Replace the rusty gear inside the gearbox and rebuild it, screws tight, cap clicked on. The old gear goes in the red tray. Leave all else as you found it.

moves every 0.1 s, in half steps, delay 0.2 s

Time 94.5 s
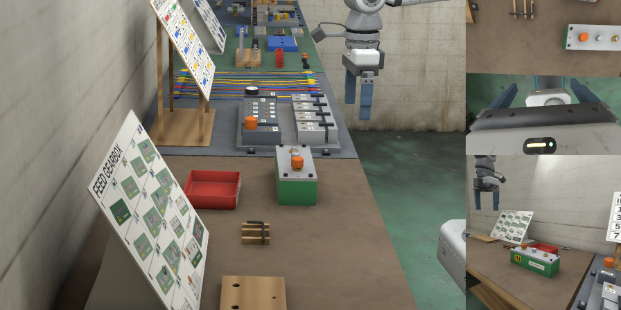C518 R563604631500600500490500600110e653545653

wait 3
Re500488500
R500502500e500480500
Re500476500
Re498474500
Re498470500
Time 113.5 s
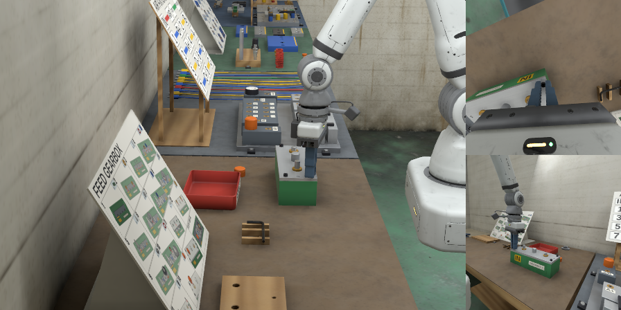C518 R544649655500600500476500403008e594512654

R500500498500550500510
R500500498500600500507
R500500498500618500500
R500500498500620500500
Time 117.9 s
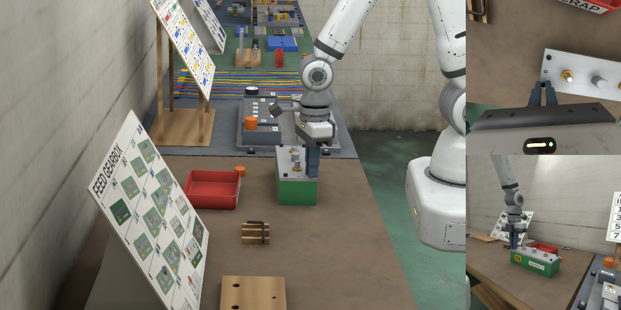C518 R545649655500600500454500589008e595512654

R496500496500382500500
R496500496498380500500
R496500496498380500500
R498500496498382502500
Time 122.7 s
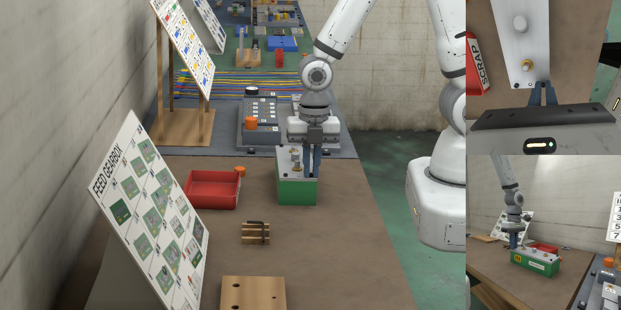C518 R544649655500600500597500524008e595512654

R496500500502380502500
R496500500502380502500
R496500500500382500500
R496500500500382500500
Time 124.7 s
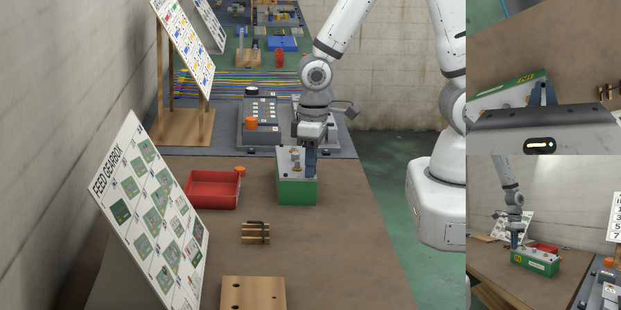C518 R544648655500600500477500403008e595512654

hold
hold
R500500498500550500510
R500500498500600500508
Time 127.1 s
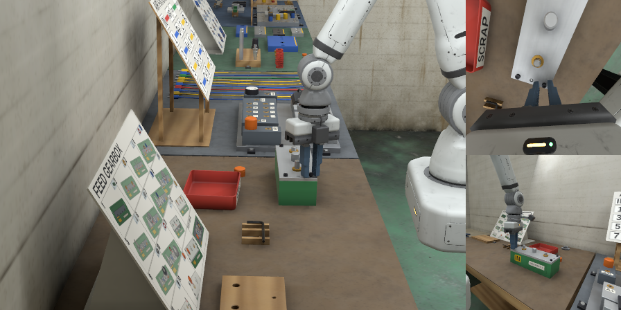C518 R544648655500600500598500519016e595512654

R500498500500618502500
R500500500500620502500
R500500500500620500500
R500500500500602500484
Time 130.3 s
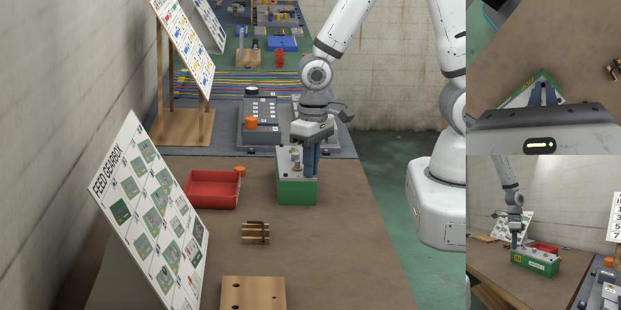C518 R544648655500600500458500409008e595512654

hold
hold
R500500498500550500510
R500500498500600500507
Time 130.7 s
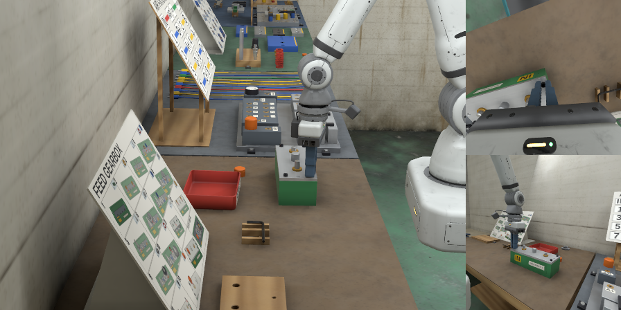C518 R544648655500600500477500403008e595512654

R500500498500618500500
R500500500500620500500
R500498500500620500500
R500498500500618500500
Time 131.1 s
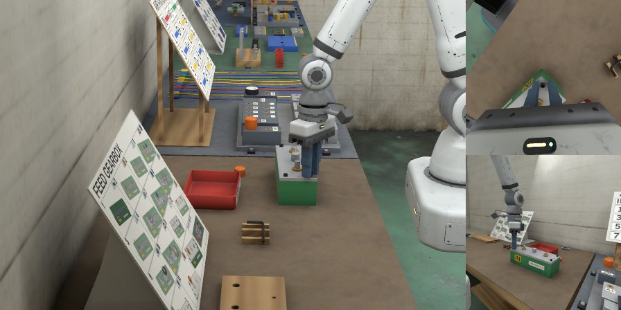C518 R544648655500600500420500440015e595512654

R500500500500618500500
R500500500500618500500
R500500500500618500500
R502500500500618500500
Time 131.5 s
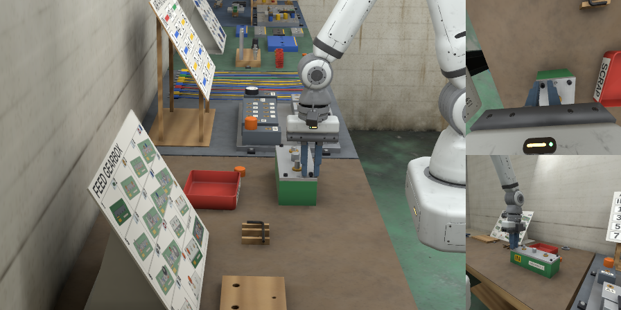C518 R544648655500600500403500526015e595512654

R502500500500620500500
R500500500500620500500
R500500500500618500500
R500500500500618500500
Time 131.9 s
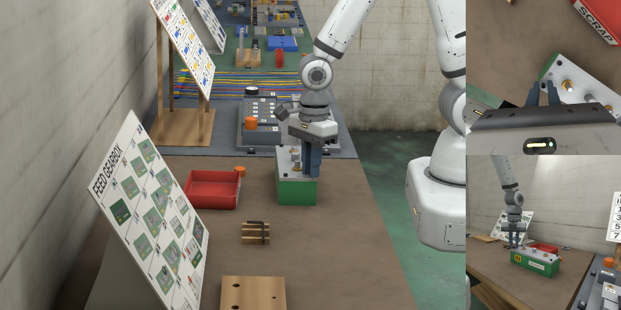C518 R544648655500600500460500592015e595512654

R500500500500618500500
R500500500500618500500
R500498500500618500500
R500498500500620500500
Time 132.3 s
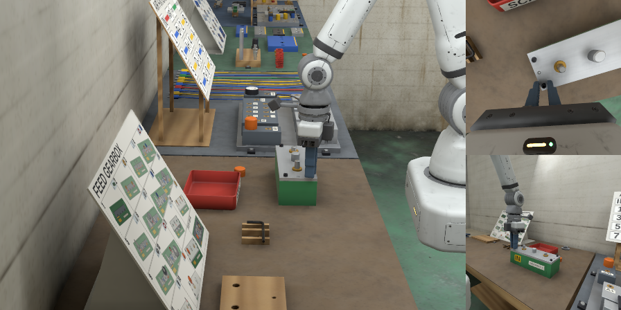C518 R544648655500600500546500589015e595512654

R500500500500620502500
R500500500500618502500
R500500500500618500500
R500500500500618500500
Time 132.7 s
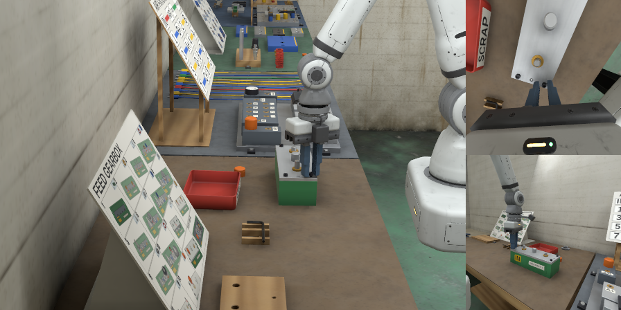C518 R544648655500600500598500519015e595512654

R500500500500618500500
R500500500500620500500
R500500500500620500500
R500500500500602500484
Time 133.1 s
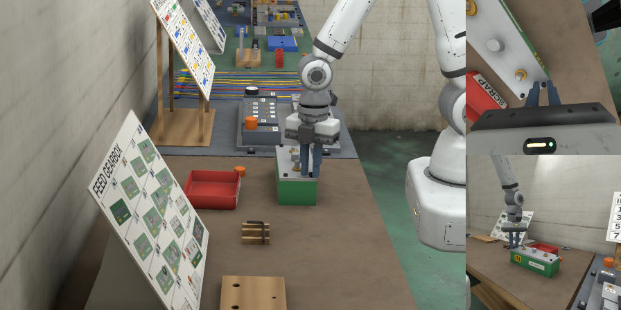C518 R544648655500600500576500435015e595512654

R500498500500518500500
R500498500500430502500
R500500500500390502500
R500500500500382500500
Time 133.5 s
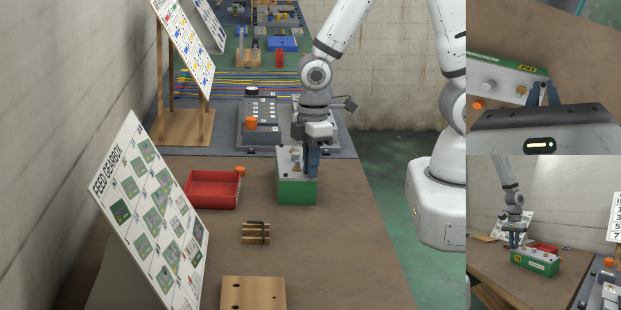C518 R544648655500600500546500411009e595512654

R500500502500380500500
R500500502500380500500
R498500502500382500500
R498500502500382500500
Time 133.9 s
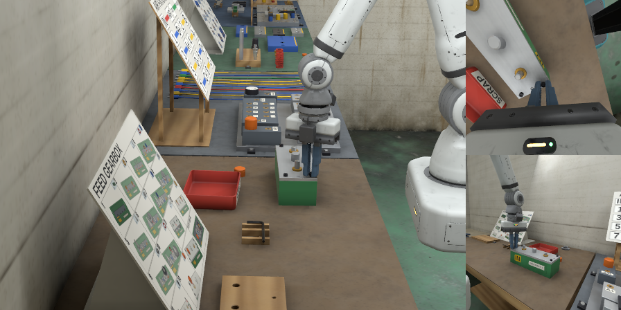C518 R544648655500600500598500480009e595512654

R498500502502380500500
R496500502502380502500
R496500502500382502500
R496500500500382500500
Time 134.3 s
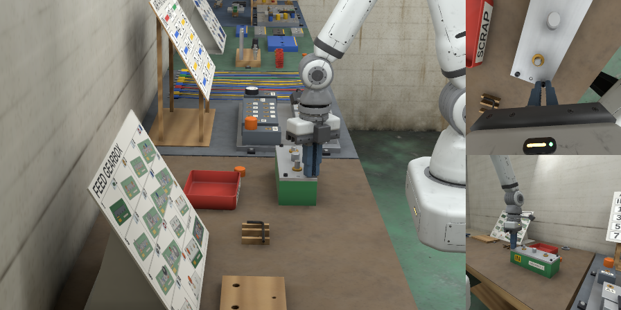C518 R544648655500600500576500564009e595512654

R494500500500382500500
R494500500500382502500
R494500500500382502500
R494500498500380502500
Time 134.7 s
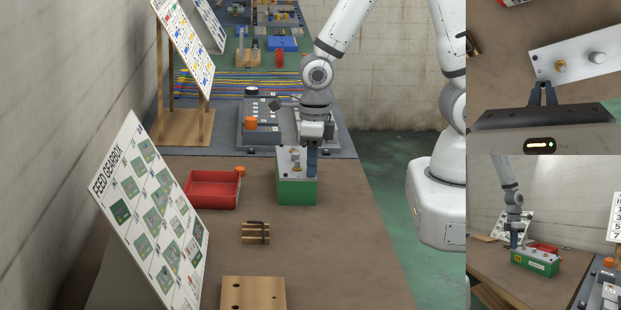C518 R545648655501600500498500600009e595512654

R494500498500380502500
R494500496500382502500
R496500496498382500500
R496500496498380500500
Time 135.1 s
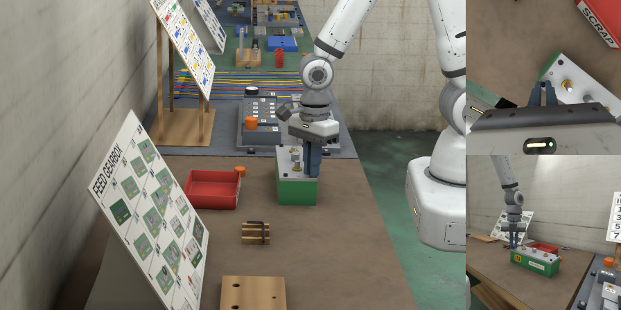C518 R544648655500600500420500561009e595512654

R496500496498380502500
R498500496498382502500
R498500496500382500500
R498500496500382500500
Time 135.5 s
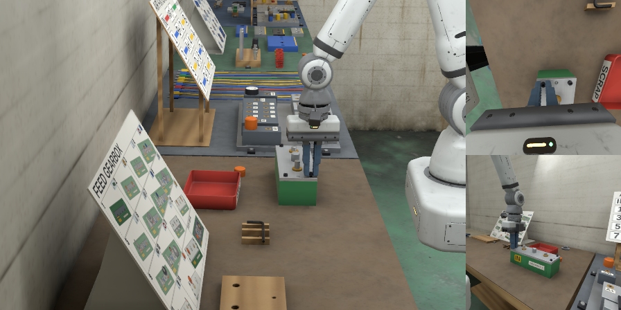C518 R544648655500600500403500475009e595512655

R498500496498382500500
R500500496498390500500
R500500498500430500500
R500500498
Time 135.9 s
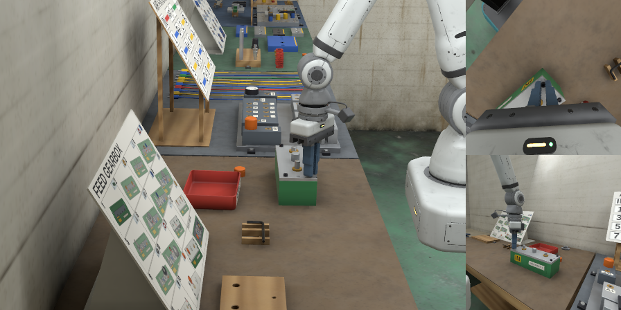C518 R544648655501600500457500410009e595512654

R500500498498496500500
hold
hold
R500500498500550500510
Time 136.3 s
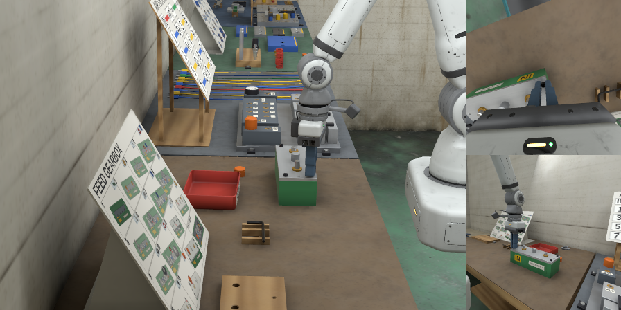C518 R544648655500600500477500403009e595512655

R500500498500600500507
R500500498500620500500
R500500498500620500500
R500500500500618500500
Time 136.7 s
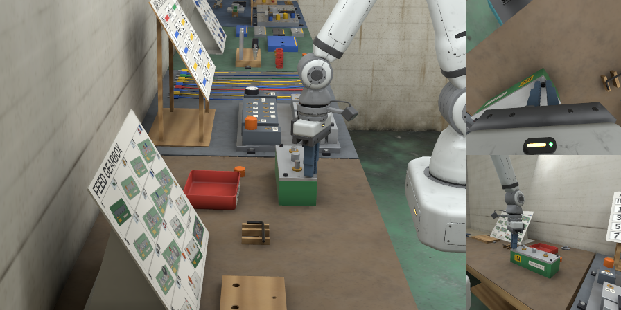C518 R544648655500600500435500424019e595512654

R500500500500618500500
R500500500500620500500
R500500500500620500500
R500500500500618500500
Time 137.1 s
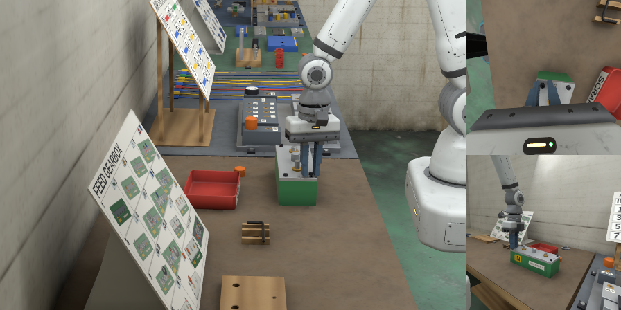C518 R544648655500600500400500503016e595512654

R500498500500618500500
R500498500500618500500
R500500500500618500500
R500500500500620500500
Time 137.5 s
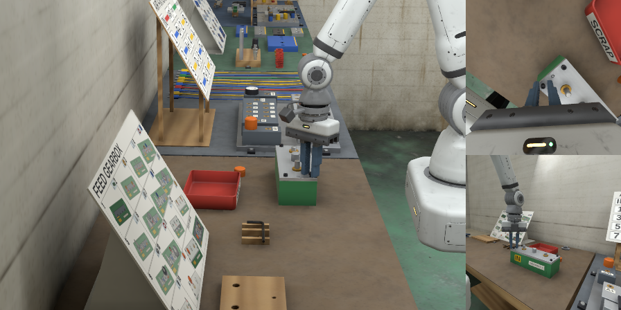C518 R544648655500600500440500580016e595512654

R500500500500620500500
R502500500500618500500
R502500500500618500500
R500500500500618500500
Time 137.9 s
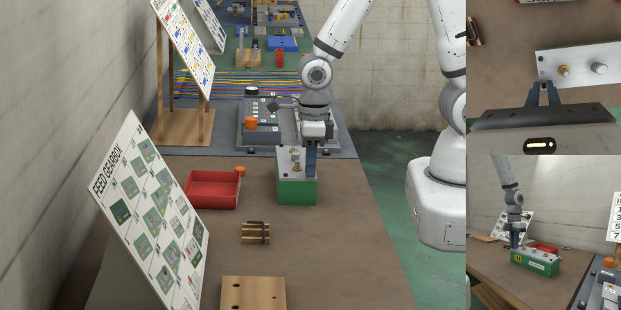C518 R544648655500600500526500597016e595512654

R500500500500618500500
R500500500500620500500
R500500500500620500500
R500498500500618502500
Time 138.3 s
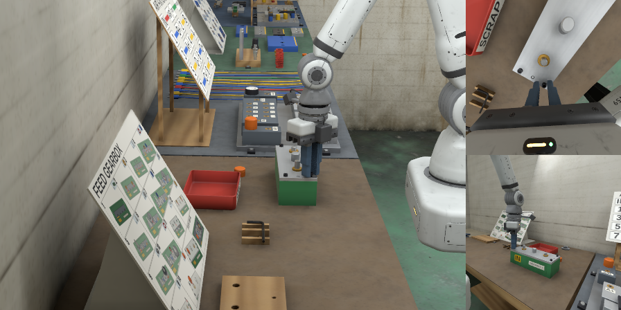C518 R544648655500600500591500541016e595512654

R500498500500618502500
R500500500500618500500
R500500500500618500500
R500500500500618500500
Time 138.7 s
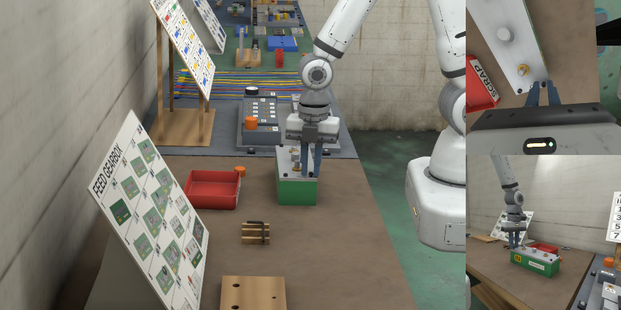C518 R544648655500600500589500454016e595512654

R502500500500602500484
R500500500500520500500
R500500500500432500500
R500500500500388500500
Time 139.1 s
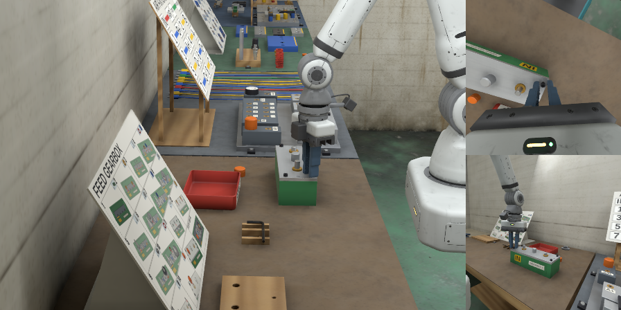C518 R544648655500600500533500406011e595512654

R500500500500380500500
R500500500500382500500
R498500500500382500500
R498500500500380500500
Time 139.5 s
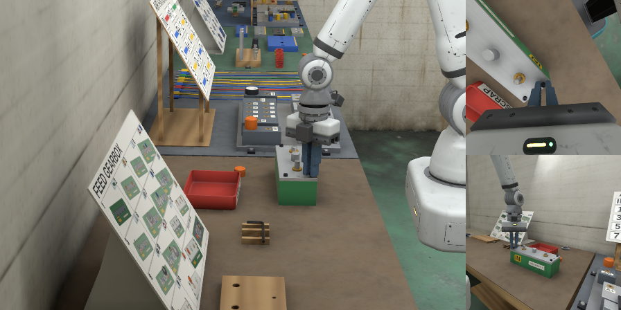C518 R544648655500600500591500459009e595512654

R498500500500380500500
R498500500500382500500
R496500500500382500500
R496500500500382500500
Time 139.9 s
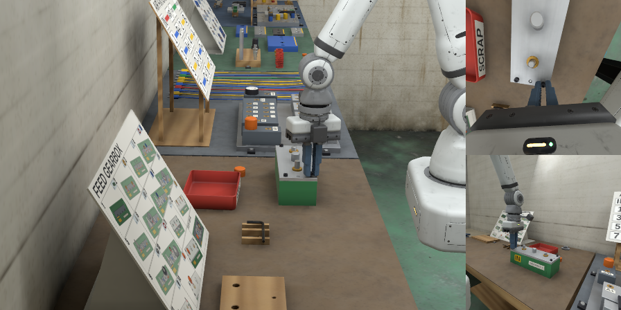C518 R544648655500600500589500546009e595512654

R496500500500382500500
R496500500500382500500
R496500500500380500500
R496500498500380502500
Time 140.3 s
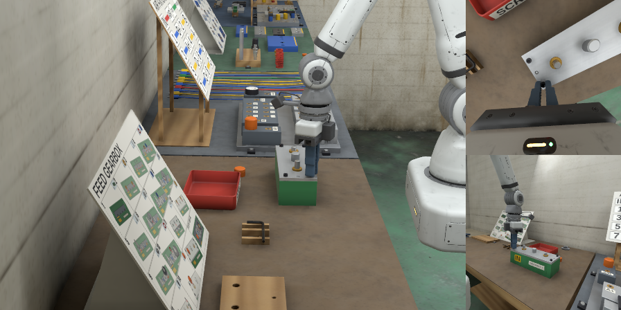C518 R544648655500600500520500598009e595512654

R496500498500382502500
R496500498500382500500
R496500498500382500500
R496500498498382500500
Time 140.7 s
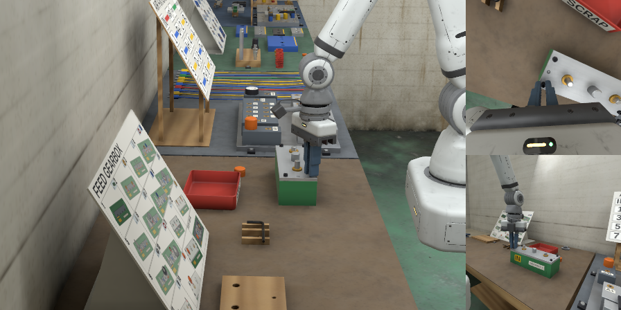C518 R544648655500600500436500577009e595512654

R496498496498380500500
R496498496500380502500
R498498496500382502500
R498498498498382500500
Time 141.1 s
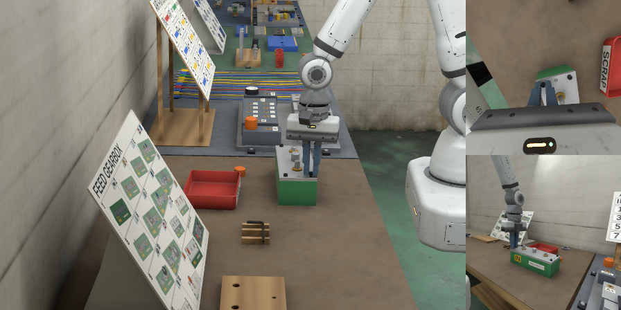C518 R544648655501600500400501498009e595512654

R498498498498382500500
R500496498500382500500
R500496498500390500500
R500498498500430500500
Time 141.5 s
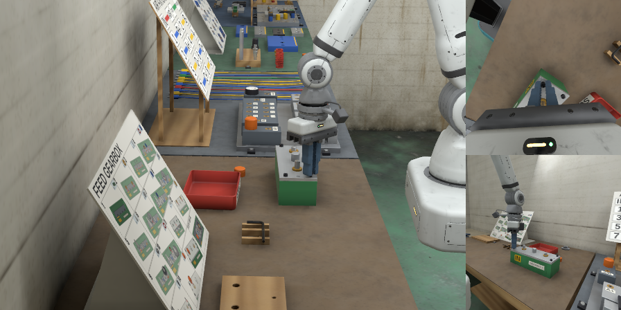C518 R544647655500600500439500421009e596512654

hold
R500500500500496500500
hold
hold
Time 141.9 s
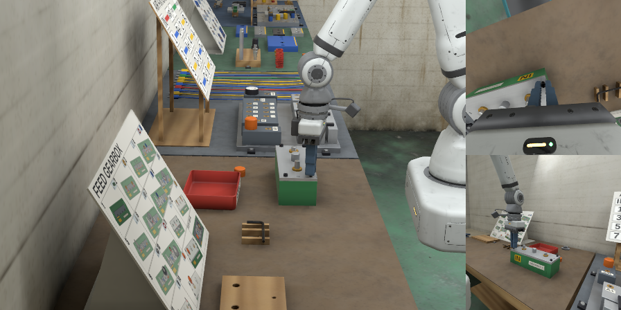C518 R544647655500600500477500403009e596512654

R500502500
R500504500500500500513
hold
hold
hold
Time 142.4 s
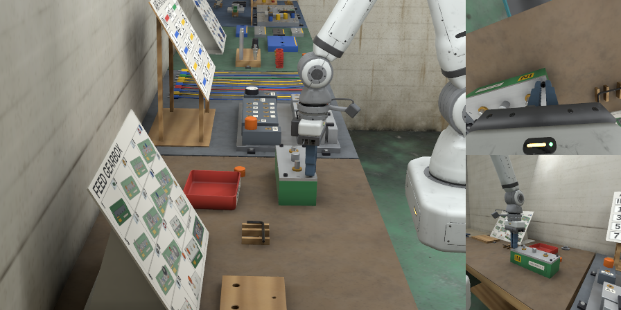C518 R544648655500600501477501403017e595512654

hold
hold
R500490500
R500478500500502500500
R500476500500508500500
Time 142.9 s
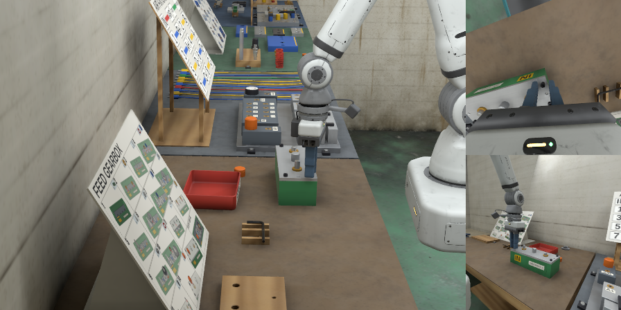C518 R544648655500600500477500403022e596512654

R498480500500520500500
R496486500500550500500
R494490500500578500500
R494494500500596500500
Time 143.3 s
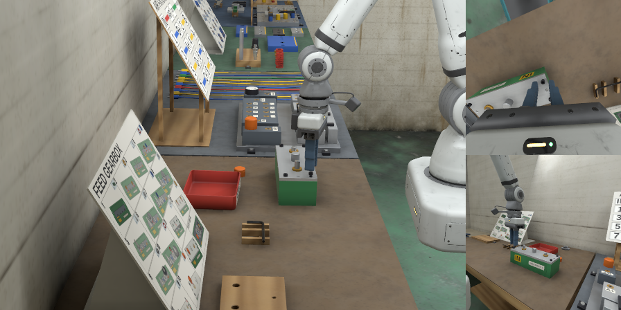C518 R544643655500600500465500406022e600510654

R492496500500606500500
R490498500500610500500
R490498502500610500500
R490500502500610500500
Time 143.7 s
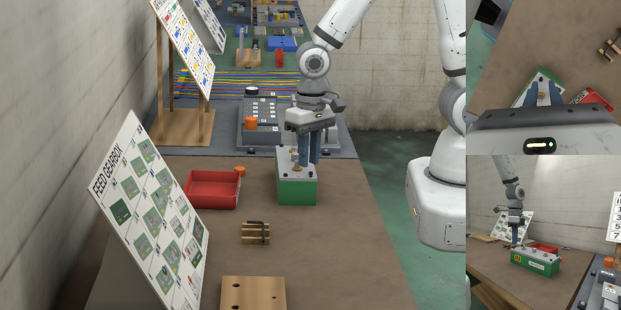C518 R542642655500600500411500454022e600511654

R492500500500610500500
R492502500500610500500
R490502500500610500500
R490502500500610500500
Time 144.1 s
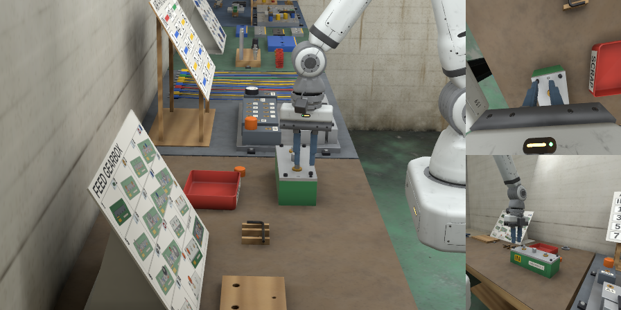C518 R540642655500600500406500535022e598511654

R490502500500610500500
R490502500500610500500
R490502500500610500500
R492502500500610500500
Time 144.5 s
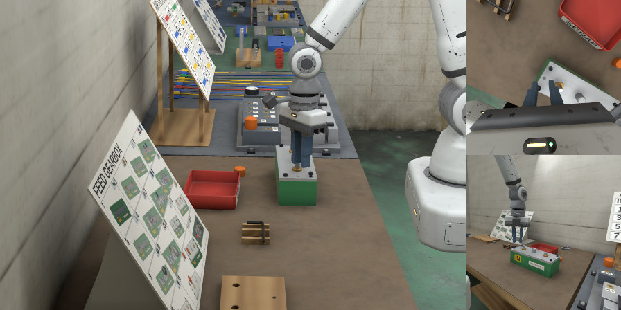C518 R538642655500600500463500593022e596512654

R492502500500610500500
R490502500500610500500
R490504500500610500500
R492504500500610500500
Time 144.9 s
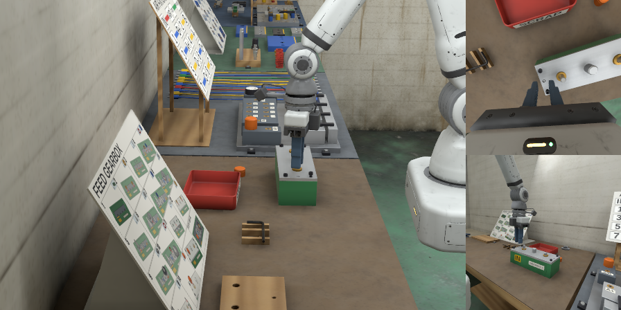C518 R536643655500600500544500590022e594512654

R492502500500610500500
R490502502500610500500
R490504502500610500500
R490504500500610502500
